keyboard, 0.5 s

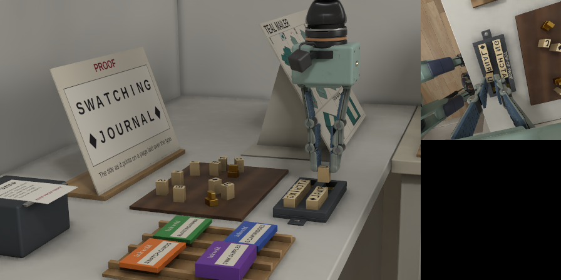R 175 303 1077, 1 100 0, -93 1 37, 17. Camera 377, -1 24 97, 100 3 0

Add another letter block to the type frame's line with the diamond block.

> a1 f12 s1 x6
